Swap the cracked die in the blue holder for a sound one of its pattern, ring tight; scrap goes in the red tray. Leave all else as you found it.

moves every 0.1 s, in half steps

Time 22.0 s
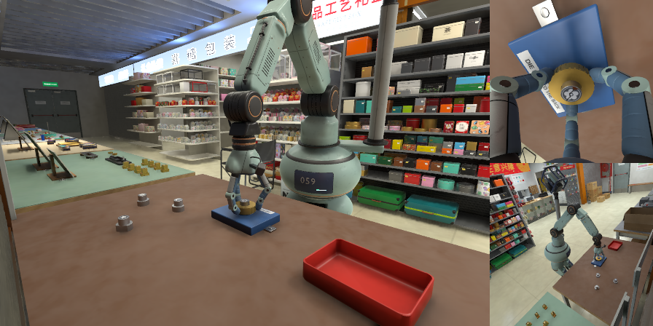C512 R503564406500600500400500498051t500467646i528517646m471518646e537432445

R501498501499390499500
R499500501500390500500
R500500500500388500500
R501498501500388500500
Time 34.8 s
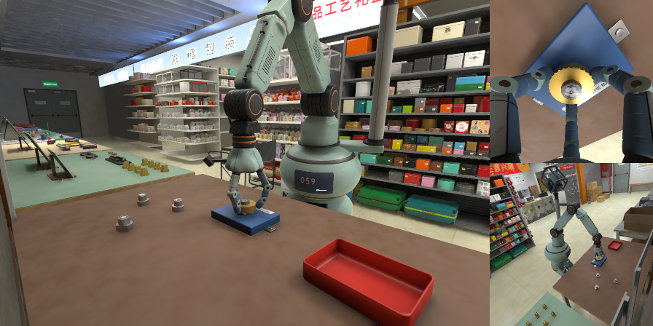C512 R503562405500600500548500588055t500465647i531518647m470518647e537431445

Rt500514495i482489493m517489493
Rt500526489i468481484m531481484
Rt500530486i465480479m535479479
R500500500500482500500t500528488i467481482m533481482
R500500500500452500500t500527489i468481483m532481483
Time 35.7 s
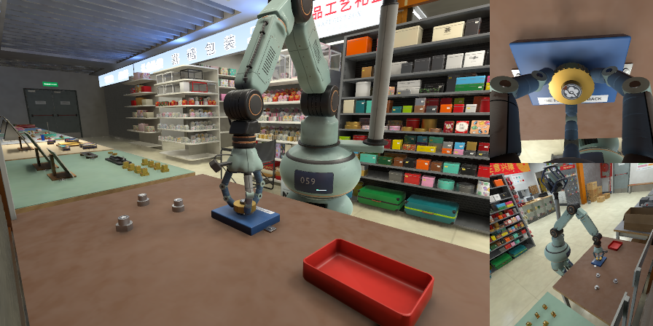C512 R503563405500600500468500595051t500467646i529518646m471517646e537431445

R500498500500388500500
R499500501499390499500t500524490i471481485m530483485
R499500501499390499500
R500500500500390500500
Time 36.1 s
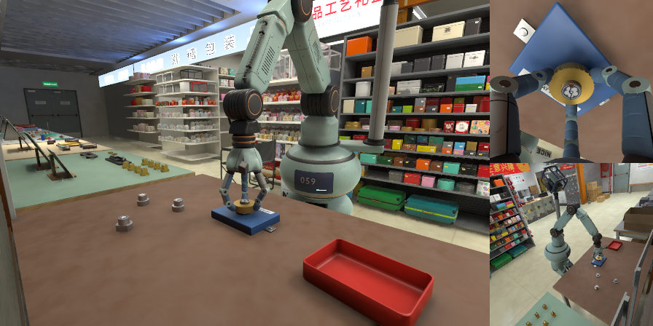C512 R503563406500600499413500550051t500467646i529517646m471517646e537431446

R500500500500390500500
R500500500500388500500
R500500500500388500500
R500500500500388500500
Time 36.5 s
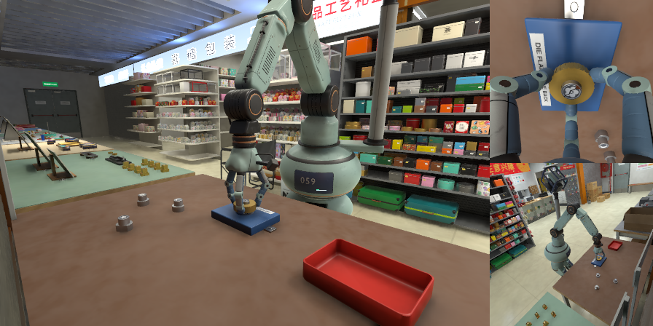C512 R503563406500600500408500460051t500467646i529517646m471517646e537431445

R500500500500390500500
R500500500500390500500
R500500500501388499500
R500500500501388499500
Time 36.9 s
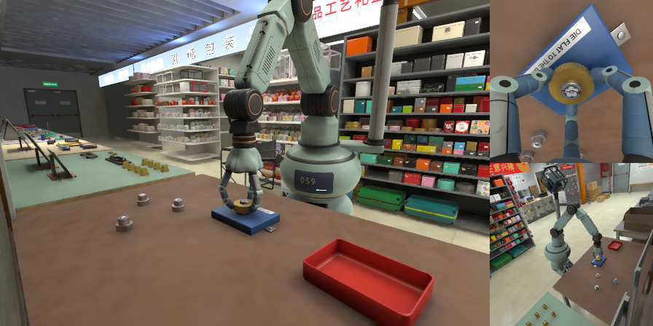C512 R503562406500600500467500406051t500467646i529517646m471517646e537431445

R500500500500390500500
R500500500499390499500
R500500500500388500500
R500500500500388500500
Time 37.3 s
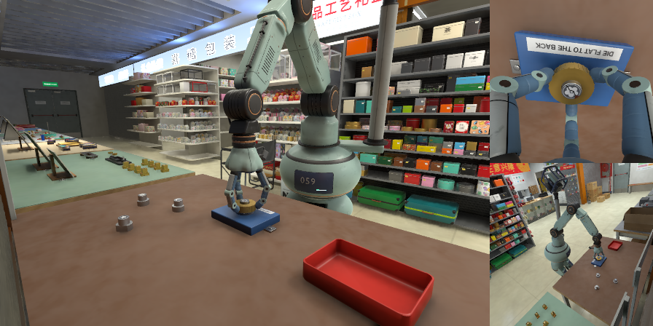C512 R503562406500600500547500412051t500467646i529517646m471517646e537431446

R500500500500390500500
R500500500500390500500
R500500500500390500500
R500500500500388500500
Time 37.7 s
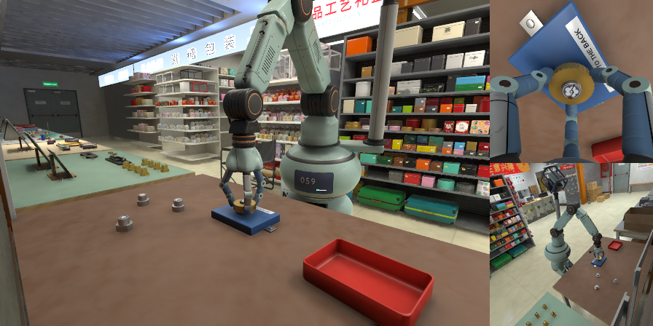C512 R503562406500600500597500475051t500467646i529517646m471517646e537431446

R500500500500388500500t500525490i471480484m530483484
R500500500500390500500t500524490i472481485m529484485
R500500500500404500500t500512496i486490495m515492495
R500500500500424500500t500499500i500500501m500500501
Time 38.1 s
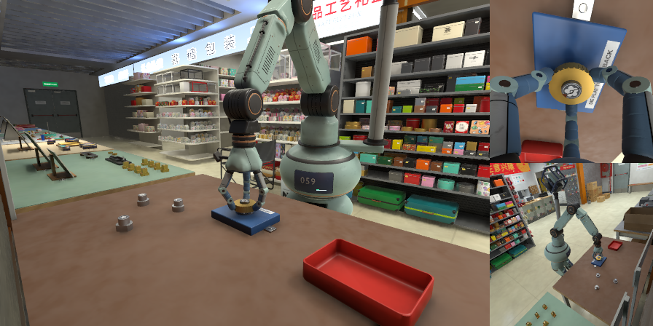C512 R503562405500600500588500548052t500466646i529517646m471517646e537431446

R500500500500452500500t500498500i502501500m498501500
R500500500500480500500t500496500i503502500m497502500
Rt500496500i503502500m497502500
hold
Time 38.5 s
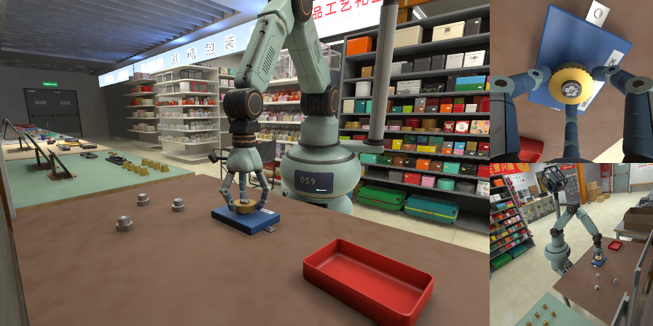C512 R503562405500600500580500560060t500462646i533520646m468519646e537431446

Ri502501500m498501500
R500500500500520500500t500499500m498501500
R500500500500548500500
R500500500500576500500t500499500i501500500
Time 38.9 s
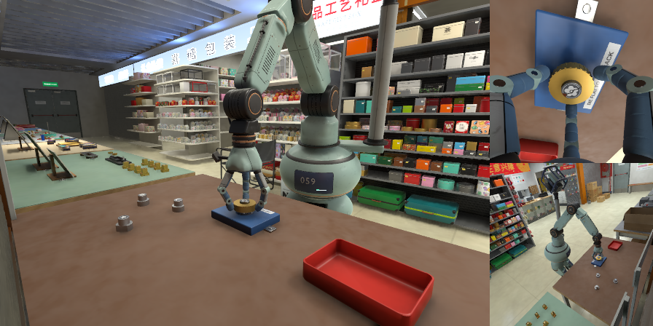C512 R503562405500600500592500540063t500460646i534520646m466520646e537431446

R500500500500596500500
R500500500500608500500
R500500500500610500500
R500500500500610500500
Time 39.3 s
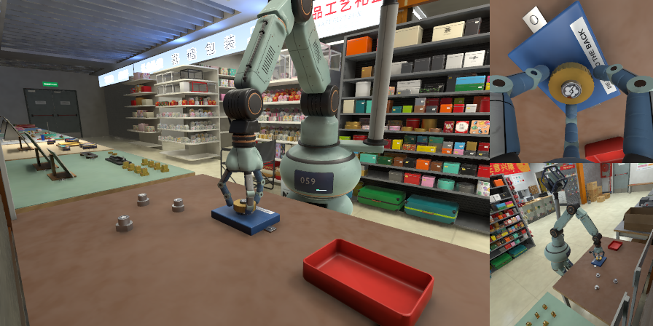C512 R503562405500600500592500462064t500460646i534520646m466520646e537431446

R500500500500610500500
R500500500500608500500
R500500500501610499500
R500500500501610499500
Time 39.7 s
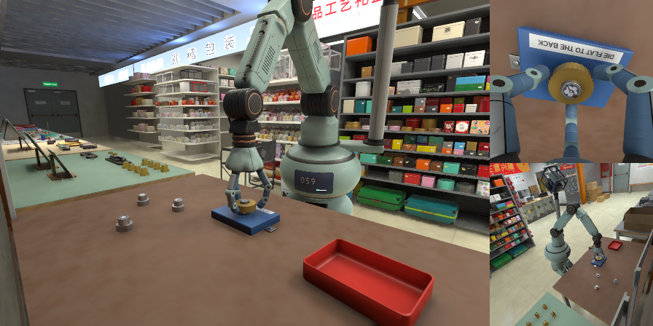C512 R503562405500600500535500406064t500460646i534520646m466520646e537431446

R499500501501610501500i499499500m501500500
R500500500501596501500t500504500i496497500m504498500
R500500500500576500500
R500500500500548500500t500504500i496498500m504497500
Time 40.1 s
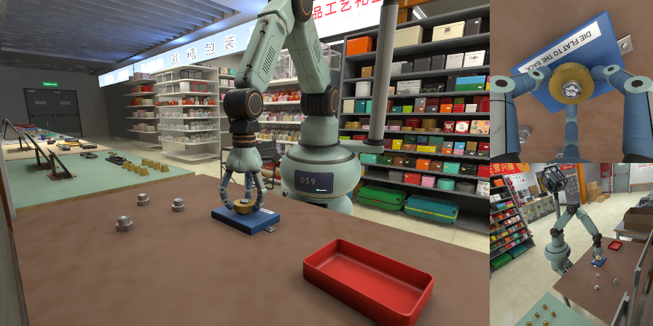C512 R503562406500600500472500404057t500463646i531518646m469518646e537431446

R500500500500520500500t500504500i496498500m504498500
Rt500504500i500501500m501499500
Rt500501500i498499500m502499500
Rt500514496i481489493m519488493
R500500500500482500500t500526489i466480482m533480482
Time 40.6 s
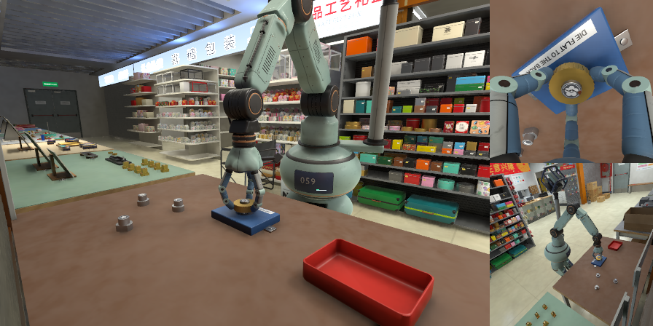C512 R503562406500600500469500405052t500466646i529517646m471517646e537431446

R500500500500452500500t500532485i461478475m539477475
R500500500499424499500t500530487i464479478m537479478
R500500500499404499500t500528488i466480480m535480480
R500498500500392500500t500526489i467481482m534480481
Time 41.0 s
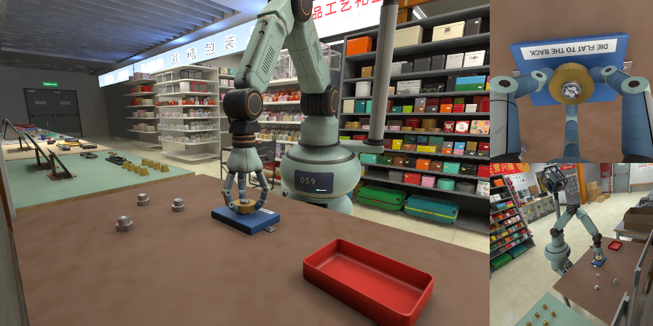C512 R503562406500600500528500404050t500467646i529516646m471517646e537431446

R500498500500388500500i468481482m533480481
R500496500500390500500t500525490i468482483m532480482
R500496500500392500500i469482483
R500494500500390500500m532481482
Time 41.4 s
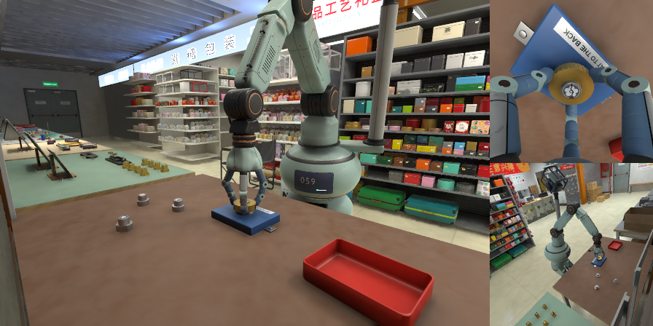C512 R503562406500600500589500455051t500467646i528517646m471517646e537431446

R500494500499390499500
R500494500499390499500
R500494500500390500500
R500496500500402500500
